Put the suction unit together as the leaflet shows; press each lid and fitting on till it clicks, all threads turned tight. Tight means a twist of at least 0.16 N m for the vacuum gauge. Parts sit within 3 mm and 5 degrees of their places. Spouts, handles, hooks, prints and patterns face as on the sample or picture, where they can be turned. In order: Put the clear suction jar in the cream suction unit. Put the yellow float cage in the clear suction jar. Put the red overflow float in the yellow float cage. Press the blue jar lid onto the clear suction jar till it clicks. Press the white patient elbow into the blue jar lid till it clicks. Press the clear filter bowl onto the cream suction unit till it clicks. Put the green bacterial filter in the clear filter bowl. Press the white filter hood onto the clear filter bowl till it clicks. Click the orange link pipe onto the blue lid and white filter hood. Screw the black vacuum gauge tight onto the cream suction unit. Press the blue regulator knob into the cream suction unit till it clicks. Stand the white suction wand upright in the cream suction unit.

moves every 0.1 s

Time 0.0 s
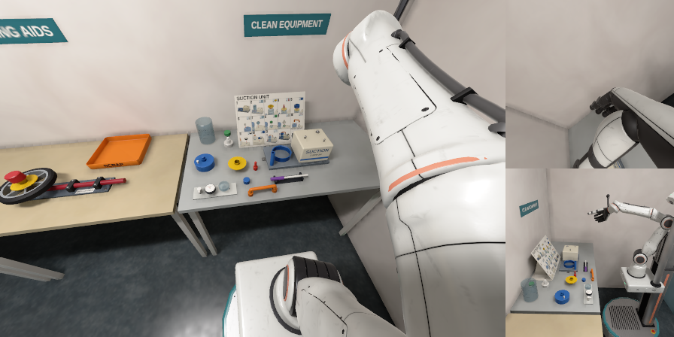C547 R595549383518535592589533470136t521485675i530648677m506649678r482650673l460647646e533538233

hold
B505503500
B516510500
B529518500
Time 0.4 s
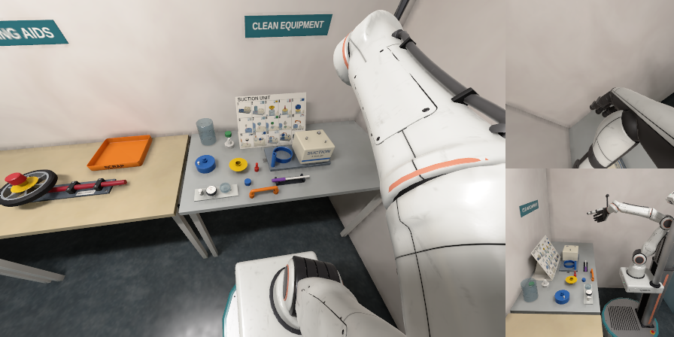C547 R595548383517535592589533470136t521485675i530649677m506649678r482650673l460647646e533538232

B536523500
B536524501
B530519501
B516510500
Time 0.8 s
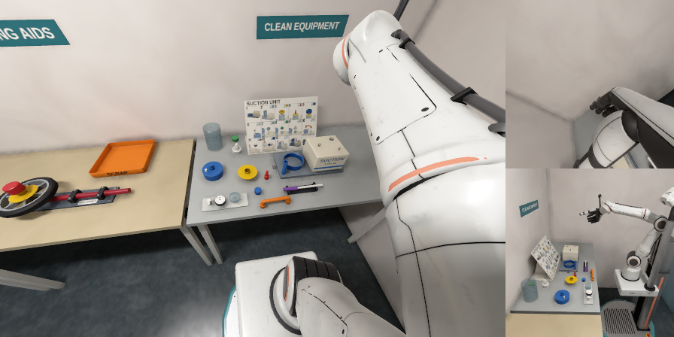C548 R595549383518535592589533470136t521484675i530648677m506649678r482650673l460647646e534538232

hold
hold
hold
hold
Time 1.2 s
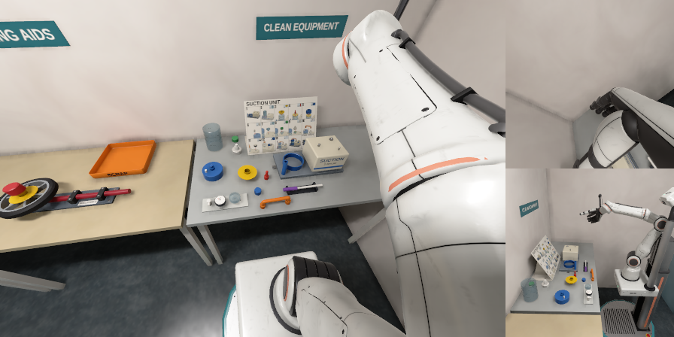C547 R595549383518535592589533470136t521484675i530649677m506649678r482650673l460647646e533538233

hold
hold
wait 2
Ri501500500r500495501
Ri502500500m501500500r500467498l502482507
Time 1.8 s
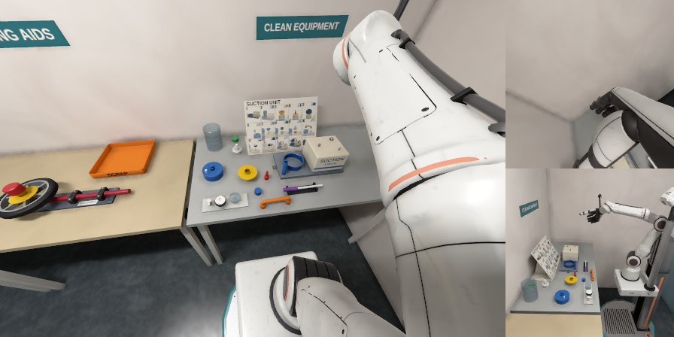C547 R595549383518535592589533470136t521485675i530648677m506649678r482646673l460647646e533538233

Ri503500500m502500500r502419471l506440504
Rm503500500r503417436l510412472
Rr503448427l508432436
Ri501500500r501486452l503470440
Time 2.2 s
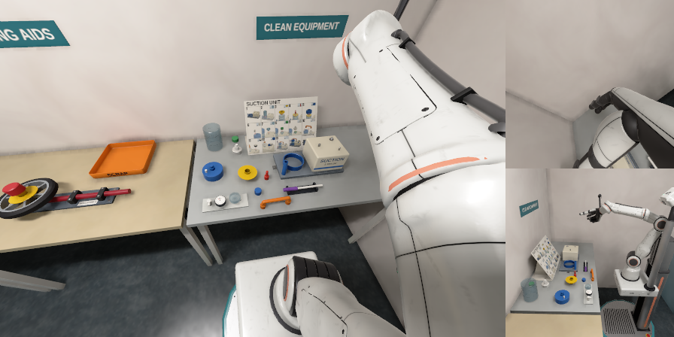C547 R595549383518535592589533470136t521484675i533648677m509649678r485557604l470553605e533538233

Rr501500482l501498469
Rr500501495l500501490
R498501501499499500500t500503501i500493501m500496500l501501495
R491504505498497499500t500509501i500492501m500490500r500500499
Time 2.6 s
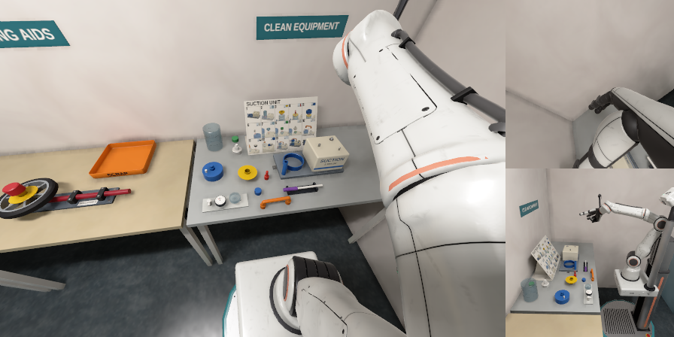C547 R594549383517536592590533471136t521486676i533644678m509647678r486557594l470555586e533538233

R483508509496495498500t500511501m500488500
R474512513492491497500t500506500i500495500m500495500
R470514515490488496500t500504500i500496500m500496500
R468515516489486495500t500506501i500496500m500496500r500500499l500500499
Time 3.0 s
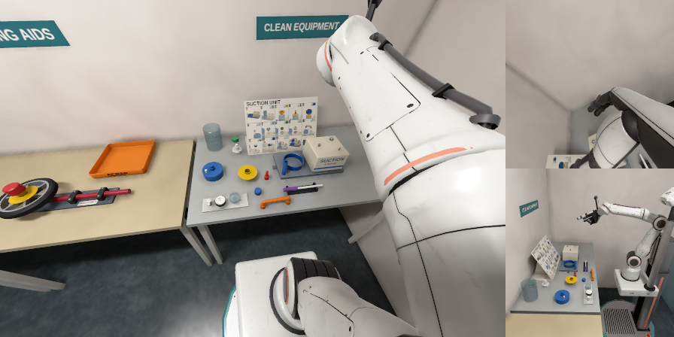C547 R582555389507546588595525480120t522496677i533637678m509638678r486557594l470555585e536537235

R468514516489486495500t500502500i501500500m500499500r500500499l501500500
R469513516489485495500i501500500m500499500r501500500l501500500
R471513516489484495500i500501500m500501500r500500501
R472514515489484494500i499500500
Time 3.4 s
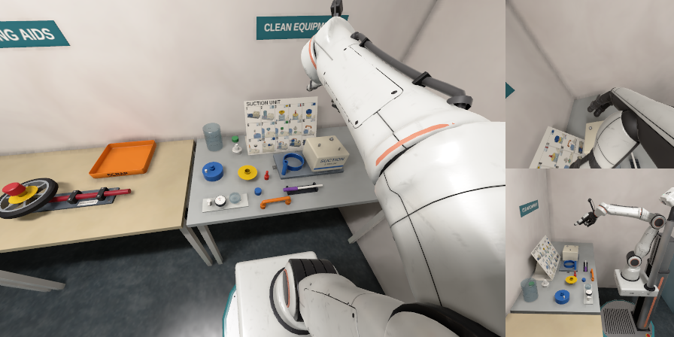C547 R570561394495559581599515495118t522497677i534636678m509636678r486557594l470555585e538536239

R472512515490484494500
R474511514491484494500
R475511514491484495500
R475512514491484494500
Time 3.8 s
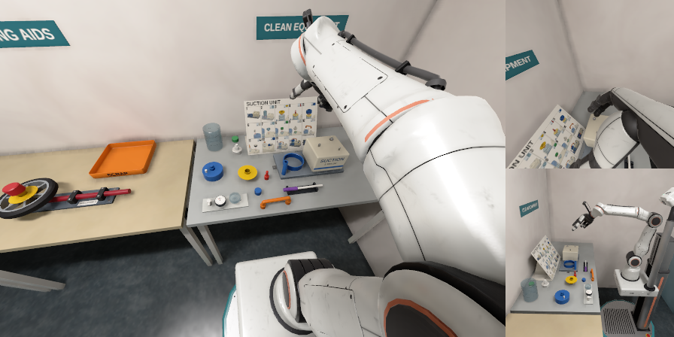C547 R556568401482573566598506519118t522497676i533637678m509636678r486557594l470555585e540534245

R476511513492484494500
R476511513492484494500
R476510513493484494500
R476511513493483494500
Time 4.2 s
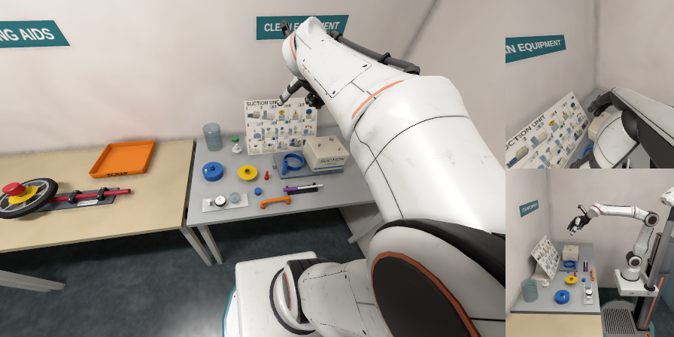C547 R545573406476582551591500542118t522497676i533637678m509636678r486557594l470555585e540533252

R476511513494483494500
R477510512494484494500
R477510512495483494500
R477510512495483494500
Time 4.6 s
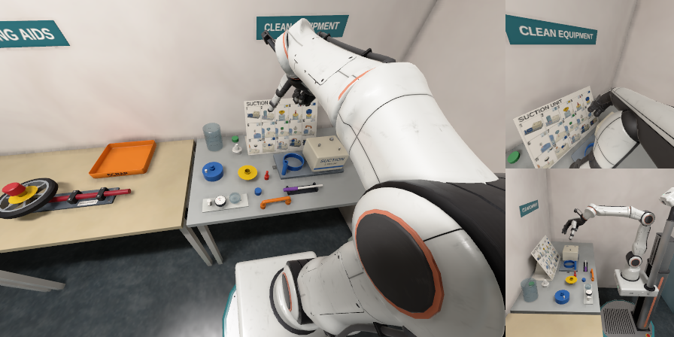C547 R534579410474589537577496564118t522497676i533637678m509636678r486557594l470555585e539532259

R477510512495483494500
R477511512495483494500
R477511513496483493500
R477510512497483493500
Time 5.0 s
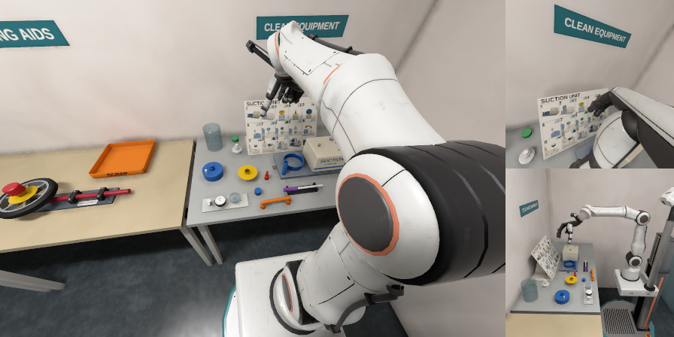C547 R524584415477594523558494581118t522497676i533637678m509636678r486557594l470555585e538532267

R476510512497483494500
R476510511497483494500
R477511511498482494500
R477511511499482494500
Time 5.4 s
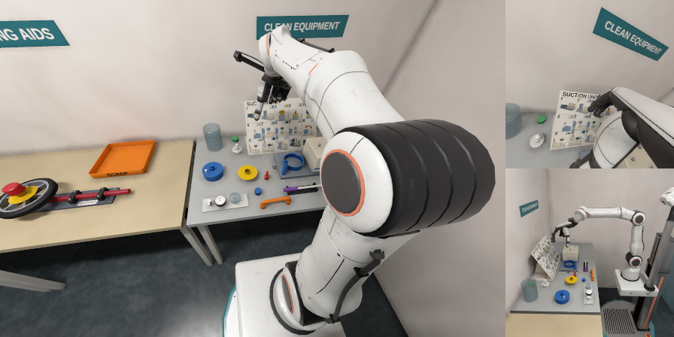C547 R514589420482598513533494594118t522497676i533637678m509636678r486557594l470555585e537533276

R476511511499483494500
R475511511499483494500
R476511511499483494500
R476511511499482495500
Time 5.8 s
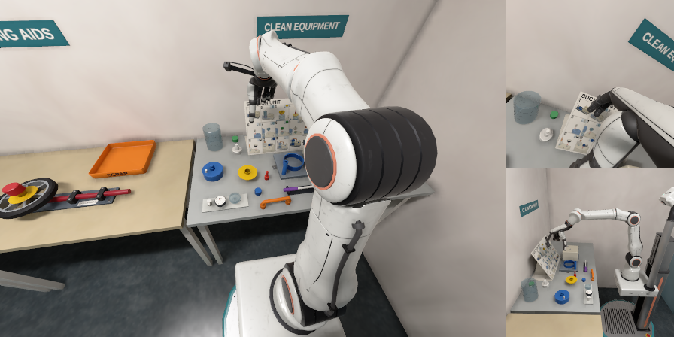C547 R503595424490599506507495600118t522497676i533637678m509636678r486557594l470555585e535535285

R475512511500482495500
R476512510501483495500
R475512510501483494500
R475511510501482495500
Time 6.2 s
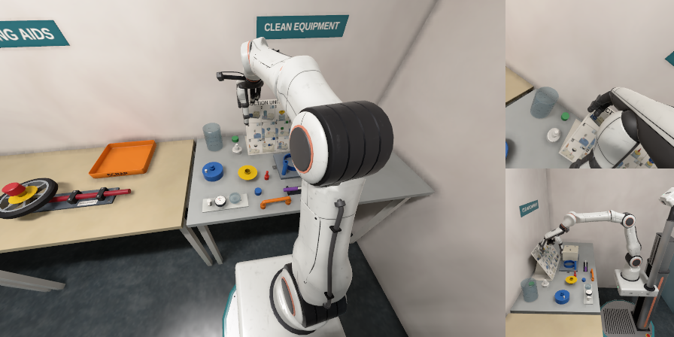C547 R492600429499600504480495598118t522497676i533637678m509636678r486557594l470555585e531537294

R474512510502482495500
R474513511503482495500
R473513510503482495500
R473514510502482495500
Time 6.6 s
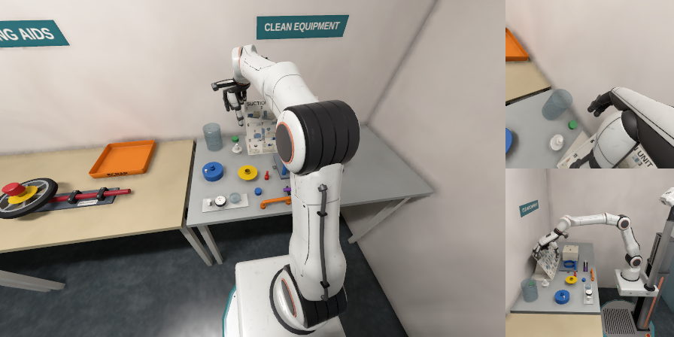C547 R482605434505600507456496590118t522497676i533637678m509636678r486557594l470555585e528541302

R473514511503482495500
R472515511504483496500
R472515511504483496500
R471516511504482496500
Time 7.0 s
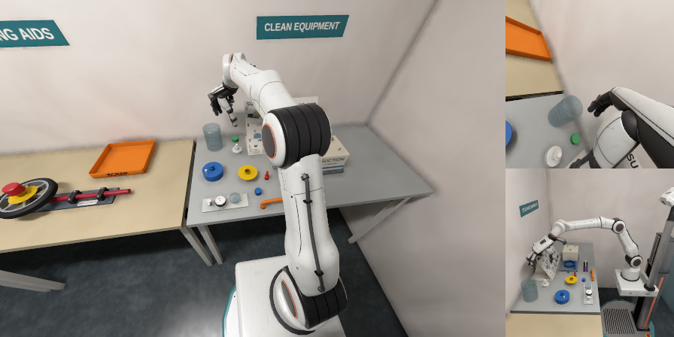C547 R468613440512598515431498572118t522497676i533637678m509636678r486557594l470555585e523547311

R470517512504483496500
R468518512505483496500
R467520513506483496500
R467521513506483497500
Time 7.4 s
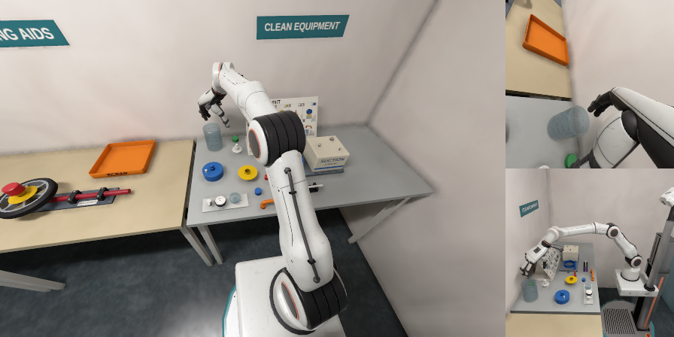C548 R454622446514596525414499552118t522497676i533637678m509636678r486557594l470555585e516556320

R469521512505485498500
R475519510504488498500
R484515507504492499500
R493507503502496500500
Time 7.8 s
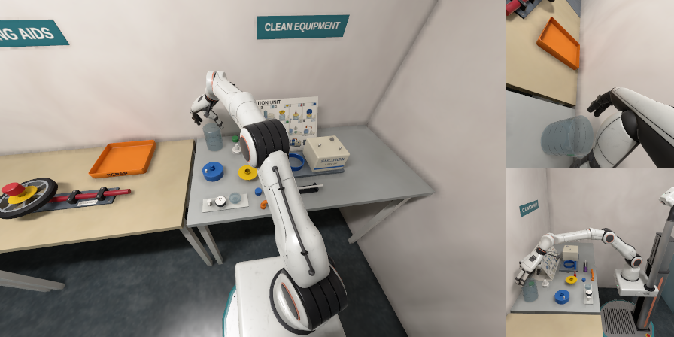C548 R445629450513594531407500538118t522497676i533637678m509636678r486557594l470555585e511565327

R499501500501499501500
hold
hold
hold
hold
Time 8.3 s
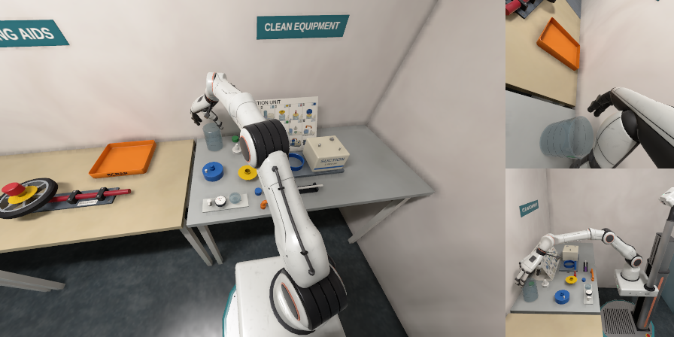C548 R444630450512594532407500537118t522497676i533637678m509636678r486557594l470555585e511565327

R502498498
hold
R502498499
hold
hold
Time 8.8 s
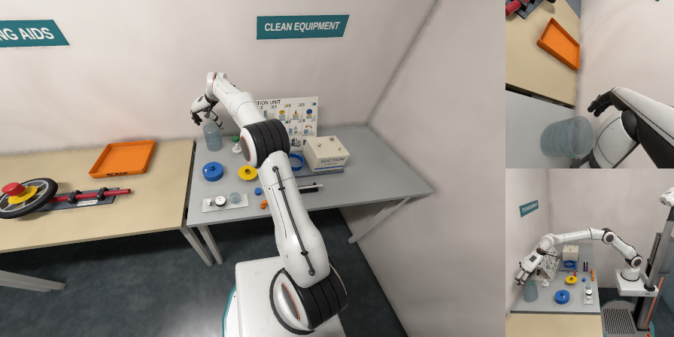C548 R444629450512594532407499537118t522497676i533637678m509636678r486557594l470555585e511565327

R502505503
R503512506
R503517505
R502516501
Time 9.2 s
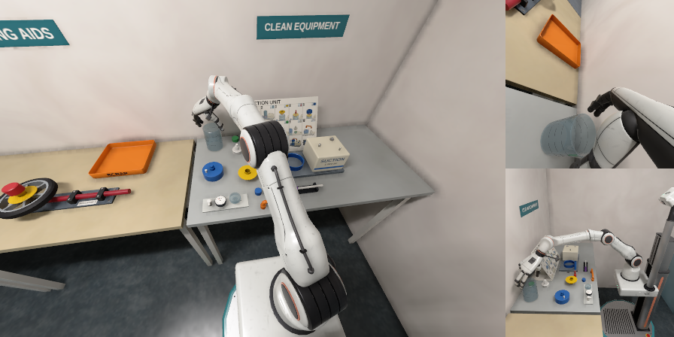C548 R445634452512594532407500537118t522497676i533637678m509636678r486557594l470555585e511567329

R502515499
R502513499t500504500i500498500m500497500
R501508499t500506500i500496500m500495500
R501504499t500506500i500496500
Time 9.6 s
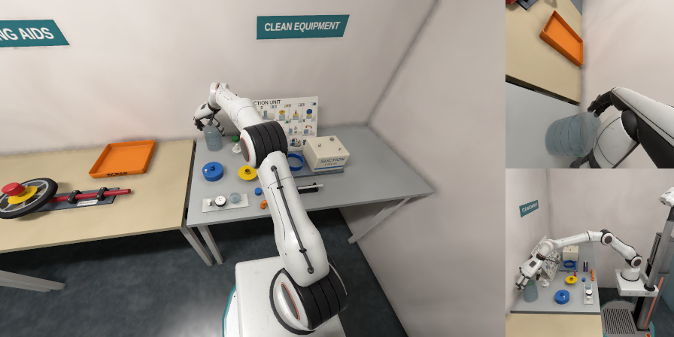C548 R445640452512594532407500537113t522500677i533635678m509634678r486557594l470555585e511567329

Rt500506500i501496500m500495500
Rt500505500i500496500m500495500
Rt500505500i500496500m500495500
Rt500505500i500495500m501500500
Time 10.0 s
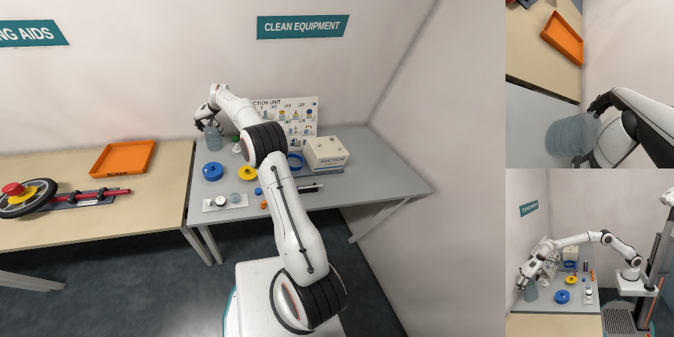C548 R445641452512594532407500537101t522507676i533629678m509628678r486557594l470555585e511567329

Rt500505500i500495500m500502500
Rt500505500i500495500
Rt499500500i500495500m500501500
Rt500505500i500498500m500497500r500500499
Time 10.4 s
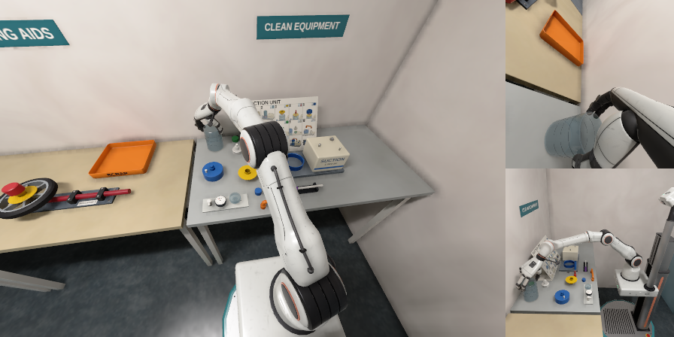C548 R445640452512594532407499537096t522510676i534625678m509630678r486557594l470555585e511567329

Rt500515500i500494501m500492500r500500496l500500497
Rt501525499i499490500m500488499l500500496
Rt501526498i499487500m500489499r500500496l501500496
Rt502525498i499486500m500487499r500500496l501501496
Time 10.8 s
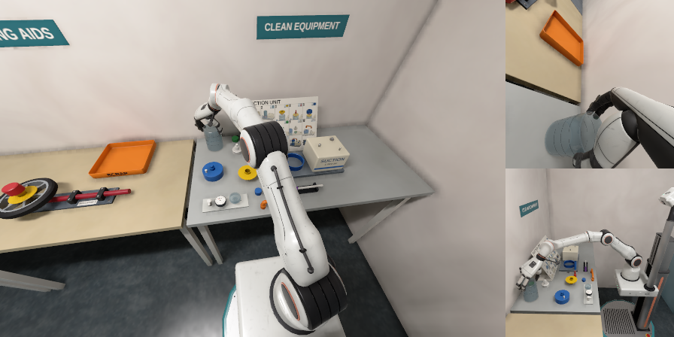C548 R445640452512594532407499537092t521513677i534625678m509627678r486557590l470556581e511567329

R501497499t502525498i499486500r500500496
R502488499r500501496l501501497
R502476498r500501496l500501497
R504464498
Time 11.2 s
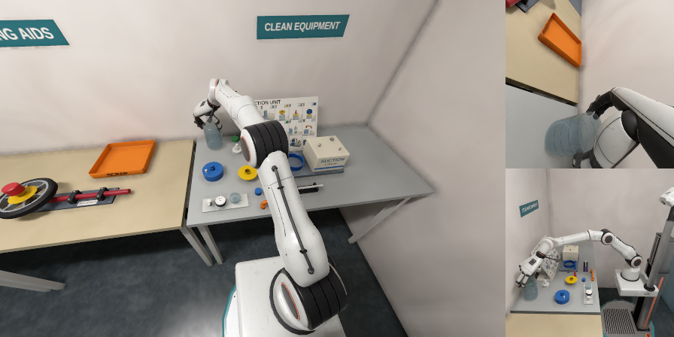C548 R445634452512594533407499537092t522513677i534625678m509627678r486558585l470557576e511567329

R507460497r499501496l500501497
R513454495
R519451492r499501497l500501497
R527453490
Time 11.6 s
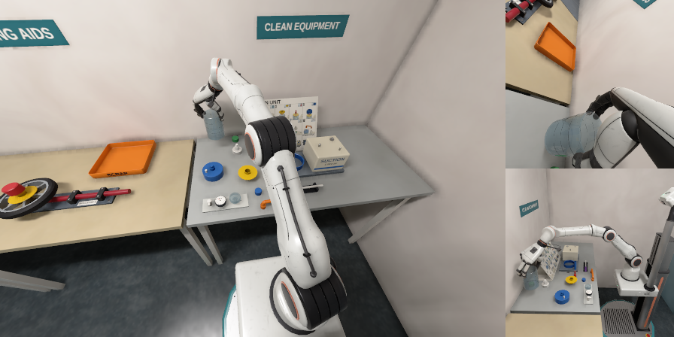C548 R451615450512594533407499537092t522513677i534625678m509626678r486558581l469558573e514562326

R533459488r500502498l500501498
R540465486
R544470483
R547477482r500502499
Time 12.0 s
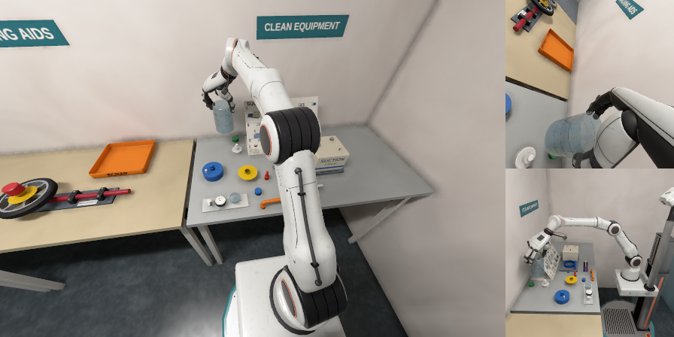C548 R468601444512594533407499537092t522513677i534625678m509626678r486560580l469559572e522552318

R549483482
R551488481
R552492481
R553496480
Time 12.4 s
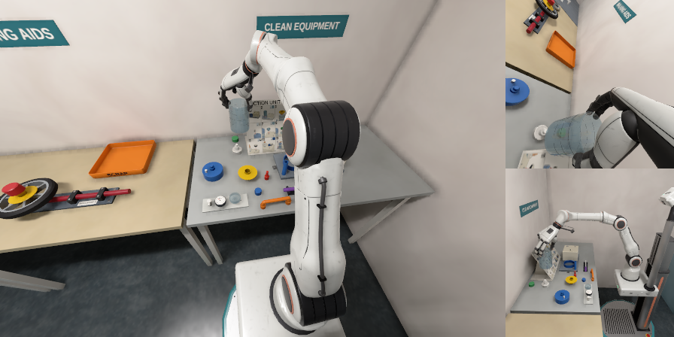C547 R489596437512594533407498537092t522513677i534625678m509626678r486561579l469559572e531543307

R552500481499500499500
R552503481
R551505481
R552508481
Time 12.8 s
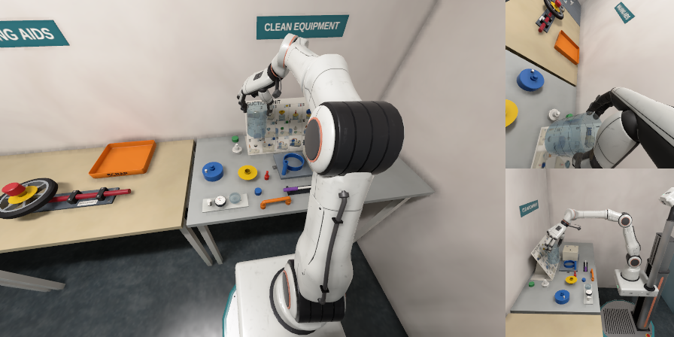C547 R511598429512593534407499536092t522513677i534624678m509626678r486561579l469559572e538539298

R551510481
R549513481
R550516481
R549519482
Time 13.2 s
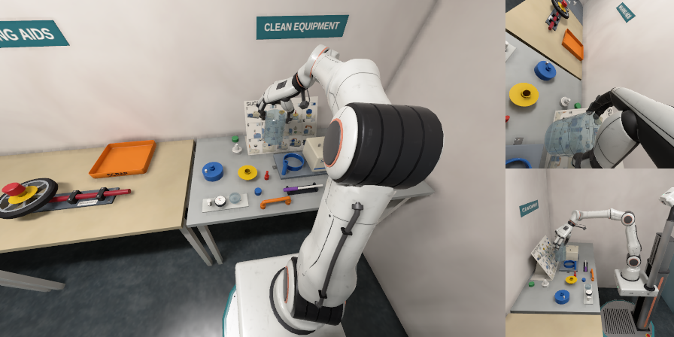C547 R530603422512593534407499536092t522513677i534624678m509626678r486561579l469559572e542536291

R547521482
R546524482
R544527483
R537529486
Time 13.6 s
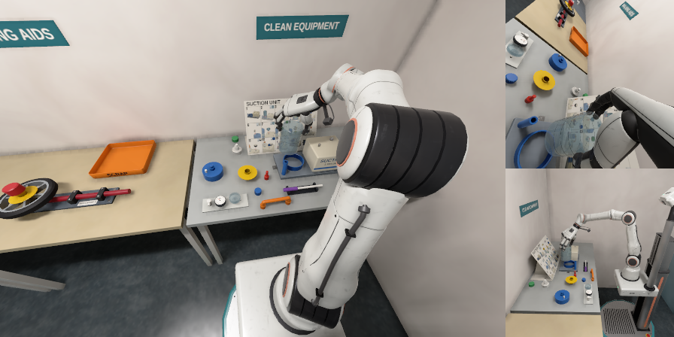C547 R552615415512593533407499536092t522513677i534624678m509626678r486561579l469559572e546536289

R530530488
R520528491
R511523495
R504514497
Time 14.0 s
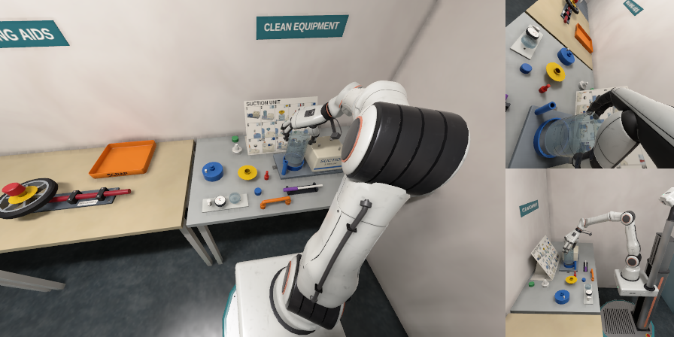C547 R560626412512594533407499537092t522513677i534624678m509626678r486561579l469559572e549537291

hold
hold
hold
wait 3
R499498500
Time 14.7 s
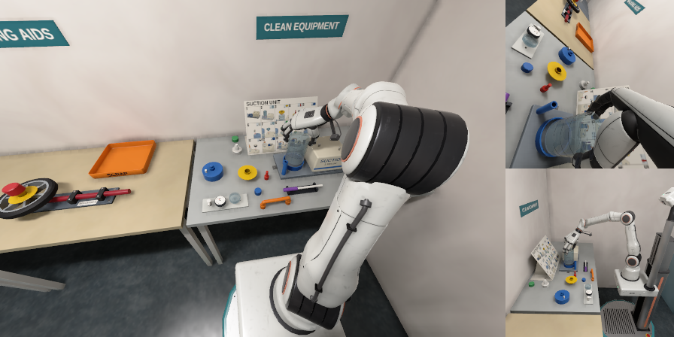C547 R560627412513594533407500537092t522513677i534624678m509626678r486561579l469559572e549537291

hold
R499499499
hold
R500498499501500500500
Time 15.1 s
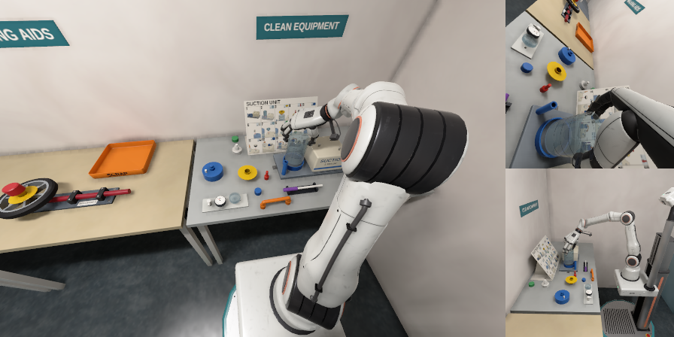C547 R559627412513594532407500537092t522513677i534624678m509626678r486561579l469559572e549537291

R500499498
R499500496
R498501496
R498501496
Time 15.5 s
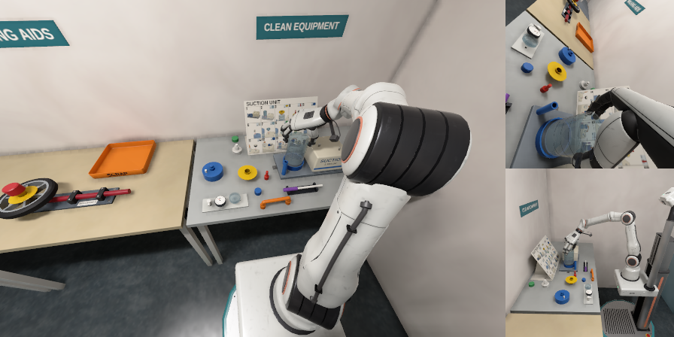C547 R559627411513593533407500537092t522513677i534624678m509626678r486561579l469559572e548536290

R499502496
R500502497
R500503499
R500504499
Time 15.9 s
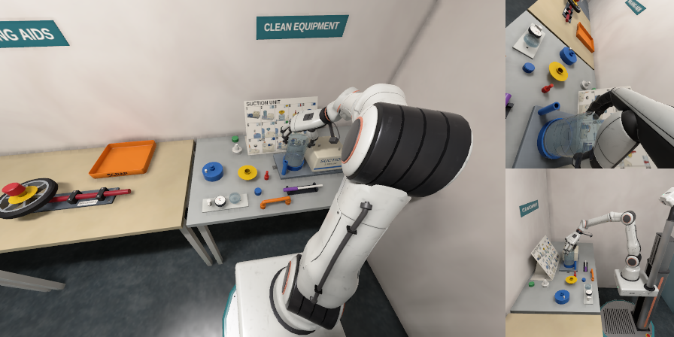C547 R559629411513593533407500537092t522513677i534624678m509626678r486561579l469559572e548536290

R500504499
R500504499
R500504499
R500504499
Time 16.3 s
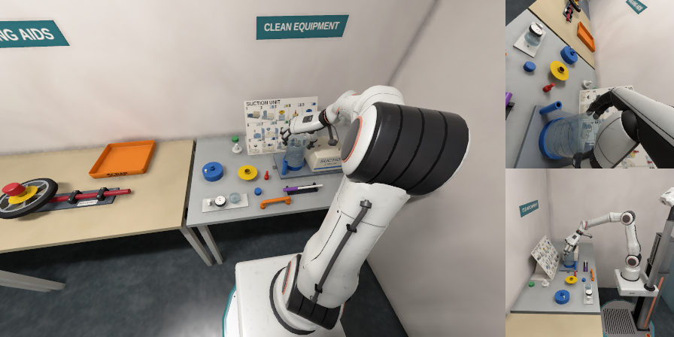C547 R559631411513594533407500537092t522513677i534624678m509626678r486561579l469559572e549537291

R500503499
R500504499
R500504498
R500504498
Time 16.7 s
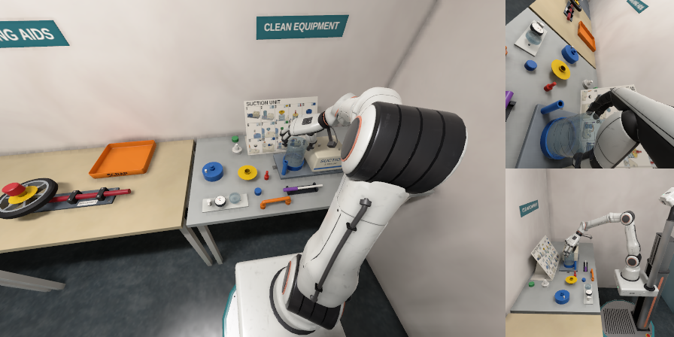C547 R559634411513594533407500537092t522513677i534624678m509626678r486561579l469559572e549537291

R500503499
R500503499
R499503499
R500504499
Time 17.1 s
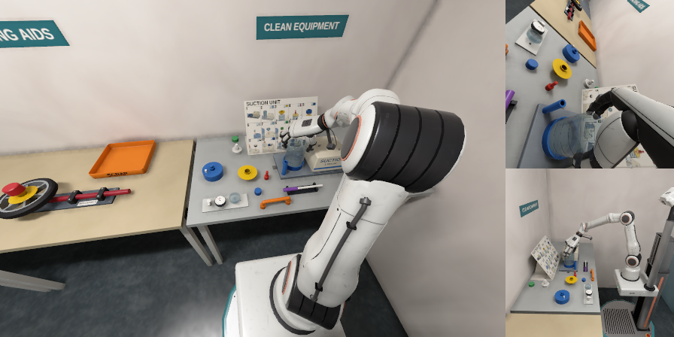C547 R559636411513593533407500537092t522513677i534624678m509626678r486561579l469559572e549537292

R500503499
R500498499
hold
R500499499
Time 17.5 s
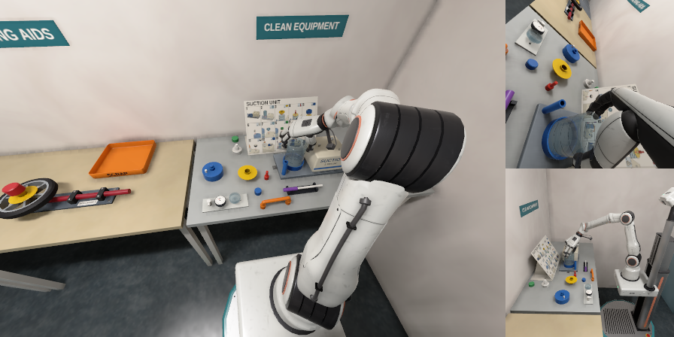C547 R559636411513593533407500537092t522513677i534624678m509626678r486561579l469559572e549537292

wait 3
R500500499t501516499i499491500m500493499
R500501499t500503500i500499500m500499500
Rt500499500i500501500m500501500
Rt500499500i500502500m500501500
Rt500498500i500502500m500502500
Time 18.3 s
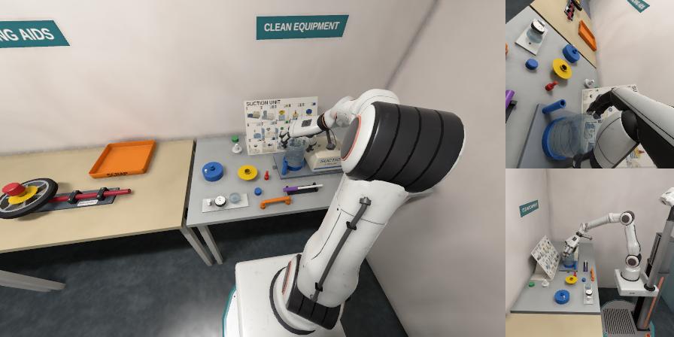C547 R559636411513593533407500537095t521511677i534626678m509628678r486561579l469559572e549537292

Rt500498500i500502500m500502500
Rt500491500i500506500m500506500r500498503l501498503
R500498499i500504500m500504500r500498505l500498504
R500491499t500494500i500502500m500501500r500497510l501497508
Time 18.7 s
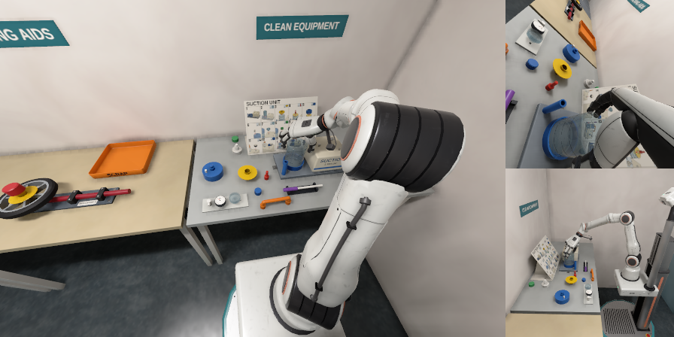C547 R559636411513593533407500537105t521505677i534631678m509632678r486560581l469558573e549537292

R500483499m500498500l500499506
R500478499r500500505l501499503
R500479499r500500503l501500502
R500480499r500500503l501500502
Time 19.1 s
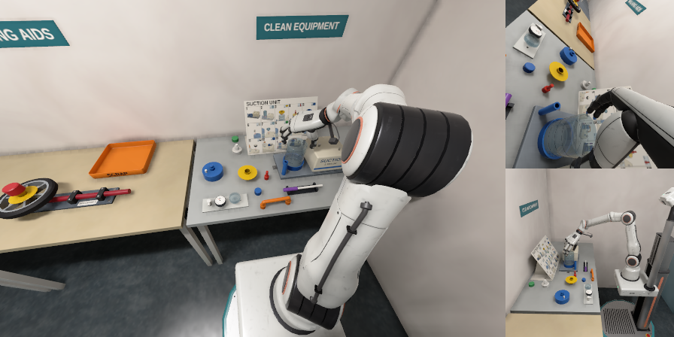C547 R559628411513593533407500537109t521502677i534631678m509632678r486558590l469556580e548536290

R500481500l500500502
R500488499r500499502l500500503
Rr500499502
hold
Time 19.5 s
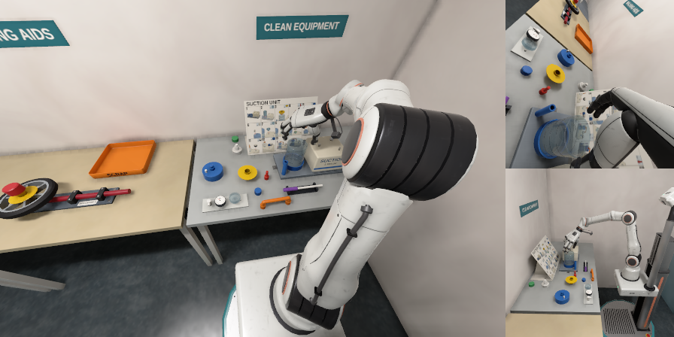C547 R559623411513593533407500537109t521502677i534631678m509632678r486557593l469556584e548536288

Rl501500501
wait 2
Ri499501500m500498500
Rt500496500i496505500m499481496
Rt500490500i492511500m498454477
Rt500485499i490514499m499437445
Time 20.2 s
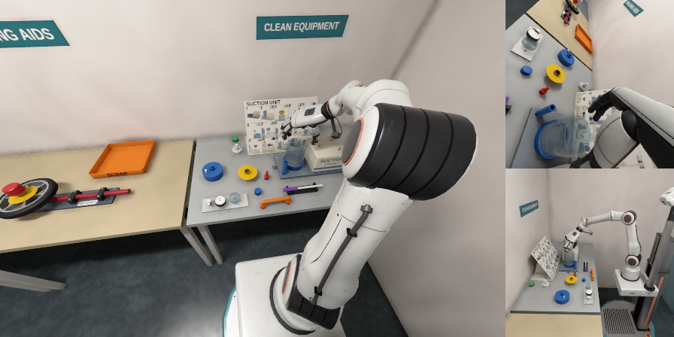C547 R559623411513593533407500537106t521499677i531635678m508619676r486557594l470556584e548536288

Rt500487498i491511498m501454437
Rm502479460
Rm501495486
Rm500499493
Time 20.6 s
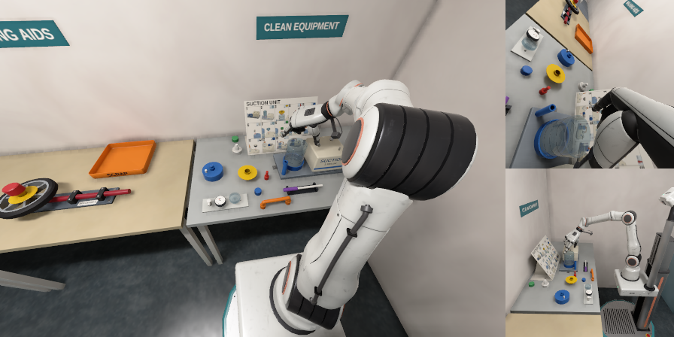C547 R559623411513593533407500537099t521484675i521647677m509562612r486557594l470556584e548536288

Rm500500493
hold
R500498499t500509502i500497501
R499494499499500501500t500514501i500491501
